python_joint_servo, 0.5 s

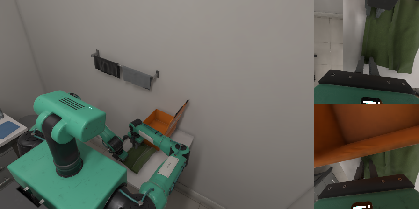R joints 75 3 -98 74 77 -78 79, 580 92 14, 0 1 -100, -9 -100 -1, 16. L joints 80 33 -113 124 -130 72 -85, 444 101 16, 25 -3 -97, -10 -99 0, 15. Torso joints 654. Base. Camera -138 -368 1063, 72 33 -61, 49 -87 10
right.servo_j([1.302, 0.051, -1.702, 1.295, 1.341, -1.355, 1.374])
right.gripper.move(0.016)
left.servo_j([1.389, 0.583, -1.977, 2.157, -2.269, 1.259, -1.483])
left.gripper.move(0.015)
torso.move(0.654)
base.move(0.000, 0.000, 0.000)

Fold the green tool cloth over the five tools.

right.servo_j([1.299, 0.047, -1.703, 1.289, 1.340, -1.355, 1.372])
right.gripper.move(0.011)
left.servo_j([1.386, 0.585, -1.980, 2.153, -2.272, 1.253, -1.486])
left.gripper.move(0.011)
